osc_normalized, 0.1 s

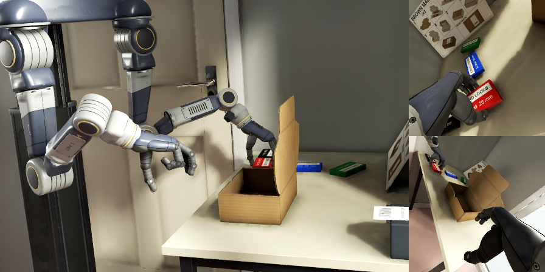R 421 -141 147, 14 22 -97, 55 79 26, 76, tips 15 1 124, 24 93 125, 6 92 125, -10 40 67, -22 39 60. L 366 451 21, 0 0 -100, -95 -30 0, 52, tips 16 -13 124, 21 -80 125, 4 -80 125, -12 -80 121, -28 -77 109. Base. Camera 1125 -1115 498, -52 83 -21, 85 51 -7

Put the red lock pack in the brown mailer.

[0.000, 0.000, 0.000, 0.000, 0.000, 0.000, -0.59, 0.000, 0.000, 0.000, 0.000, 0.000, 0.000, 0.000, 0.000, 0.000, 0.000, 0.000, 0.000, 0.000, 0.000, 0.000, 0.000, -0.001, 0.121, 0.000, 0.000, 0.000, 0.23, 0.000, 0.000, 0.000, 0.000, 0.000, 0.000, 0.000, 0.000, 0.000, 0.000, 0.000, 0.000, 0.000, 0.000, 0.000, 0.000, 0.000, 0.000]
